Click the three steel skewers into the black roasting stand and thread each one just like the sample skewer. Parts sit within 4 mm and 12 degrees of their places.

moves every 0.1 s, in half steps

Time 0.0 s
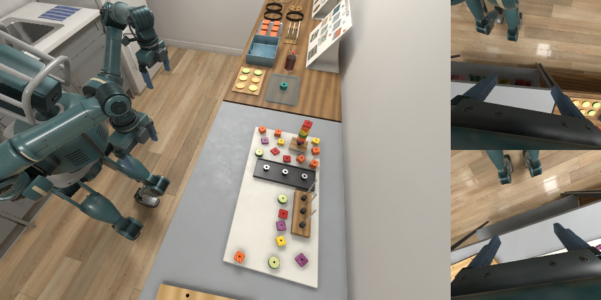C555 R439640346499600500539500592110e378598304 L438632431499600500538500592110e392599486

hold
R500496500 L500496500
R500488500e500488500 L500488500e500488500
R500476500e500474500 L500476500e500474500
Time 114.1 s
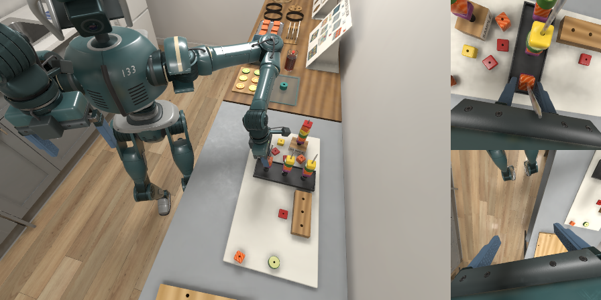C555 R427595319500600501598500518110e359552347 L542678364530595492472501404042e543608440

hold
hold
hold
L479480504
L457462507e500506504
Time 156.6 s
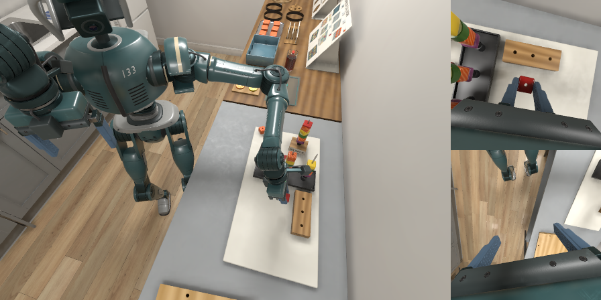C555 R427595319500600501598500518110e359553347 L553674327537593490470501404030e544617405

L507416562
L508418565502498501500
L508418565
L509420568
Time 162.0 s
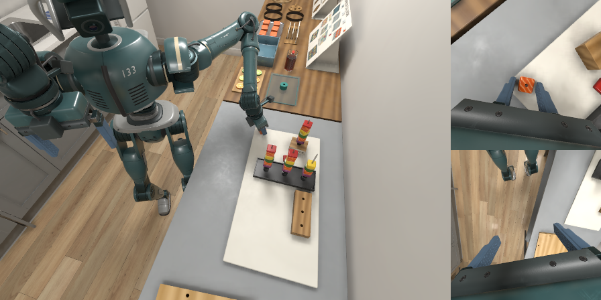C555 R427595319500600501598500518110e359553347 L545693416535593514535501407041e523605474

hold
L500500500500500500483
hold
hold
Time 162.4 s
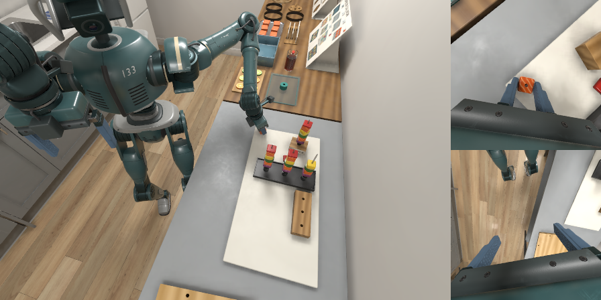C555 R427595319500600501598500518110e359553347 L545693416535593514535501407032e523605474

hold
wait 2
L500498500
L500488500
L498474499
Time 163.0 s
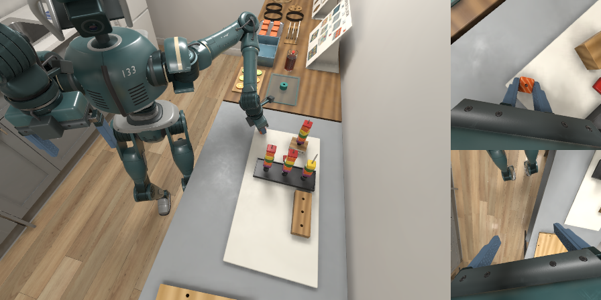C555 R427595319500600501598500518110e359553347 L545692416535593514535501406028e522605474

L492448490
L488426477500498500500
L501420454500492500500e517512481
L521426433500482500500
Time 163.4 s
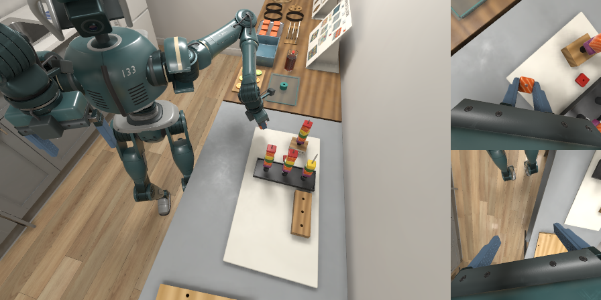C555 R427595319500600501598500518110e359553347 L543681413535593514536501407028e522604474

L539434419500474500500
L544442417502468501500
L545446415500464500500
L547448416501462498500
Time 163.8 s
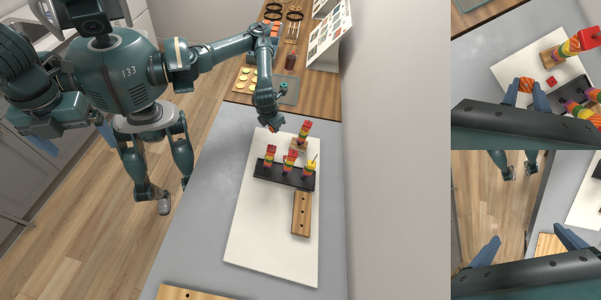C555 R427595319500600501598500518110e359553347 L552666394530593522557501418027e535608457

L548450418501460498500
L547452420500462500500
L547454420498462499500
L544458421499464497500
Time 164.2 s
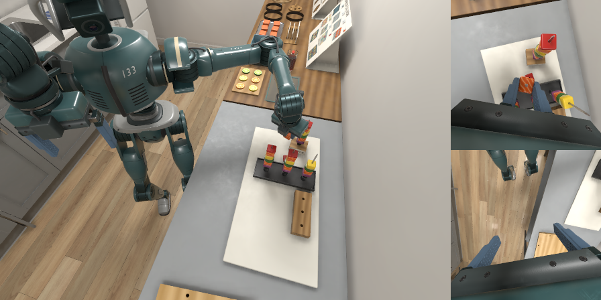C555 R427595319500600501598500518110e359553347 L562656377523593530578502437027e544610436

L533468442501472498500
L521482463501484498500
Re500500500 L515488476500490500500e502490470
L514488478498490499500e500484471
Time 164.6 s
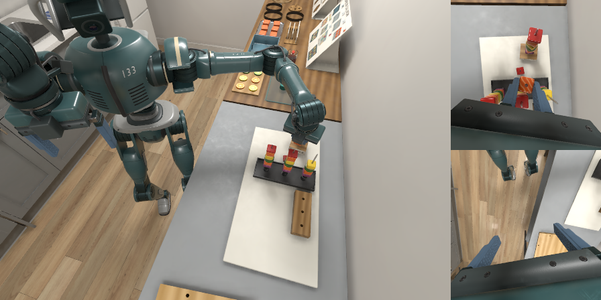C555 R427595319500600501598500518110e359553347 L567651368518592534586502449028e545610424

L516484474498488499500e499482469
L515486476501490498500e499484469
L514488478501490498500
L524482461500484500500
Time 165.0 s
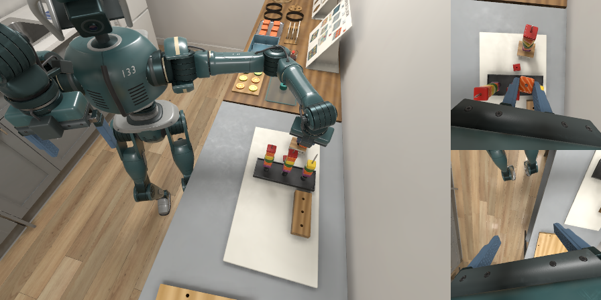C555 R427595319500600501598500518110e359552347 L570648363516592535590501456028e545606417

L536474435500476500500e488468409
L536478429500476500500
L530488443499482497500
L517500468499490497500
